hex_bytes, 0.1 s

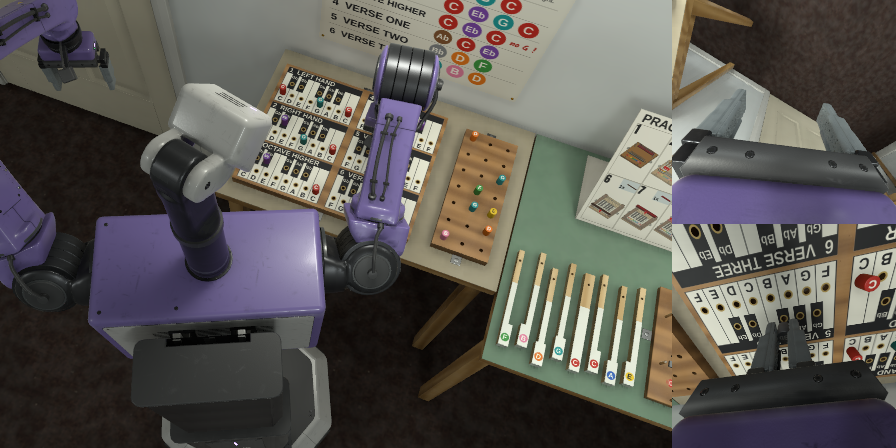R 207 1220 751, 0 100 0, -94 0 33, 15. L -426 1037 758, 0 100 0, -100 0 -8, 94. Base. Camera 1290, 7 91 41, 100 -8 0

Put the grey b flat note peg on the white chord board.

800800800800800800E90800800800800800800000800800800
